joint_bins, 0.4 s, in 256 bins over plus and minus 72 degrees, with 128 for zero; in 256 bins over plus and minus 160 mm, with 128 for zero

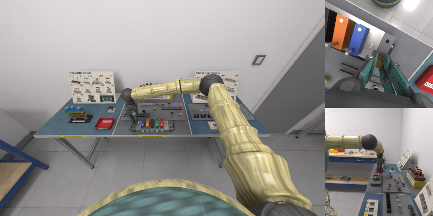R joints 93 18 76 95 -89 -77 -102, 721 102 54, 1 0 -100, 1 100 0, 16. Torso joints 680. Head -10 42. Camera 133 -15 678, 73 -13 -67, -17 -99 0

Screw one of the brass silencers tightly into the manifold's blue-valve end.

128 128 128 128 128 128 206 22 127 128 128
